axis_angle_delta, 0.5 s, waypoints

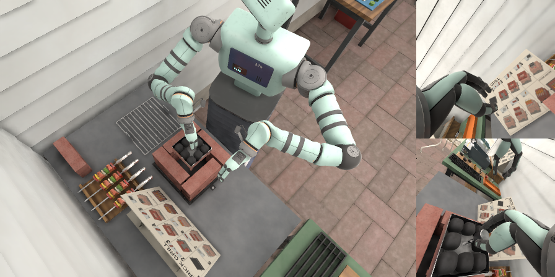R 428 -52 294, 0 0 -100, 71 70 0, 16, tips 13 26 104, 19 54 105, 6 55 105. L 501 131 366, 41 -7 -91, -89 15 -42, 24, tips 13 -21 105, 20 -57 105, 5 -57 106. Base. Camera 805 186 1295, -39 -17 -91, -52 85 6

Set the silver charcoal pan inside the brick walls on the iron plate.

right position: -0.2 -0.2 -9.8; rotation: 0.16 -0.99 0.00 1.4; gripper: 0.1; thumb: 0.5 3.3 -1.7; index: -0.2 -1.9 -0.8; middle: -0.1 -1.6 -0.8
left position: 0.0 0.0 0.0; gripper: 2.4; thumb: 0.0 0.0 0.0; index: 0.0 0.0 0.0; middle: 0.0 0.0 0.0
base: 0.0 0.0 0.0
